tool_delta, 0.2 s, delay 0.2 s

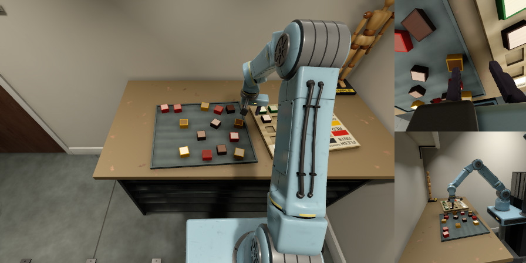R 205 578 582, 1 100 1, 99 -1 -13, 46. Base. Camera 662, 0 78 63, 100 0 0

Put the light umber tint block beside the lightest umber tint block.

R486414500501500532500 B500500500
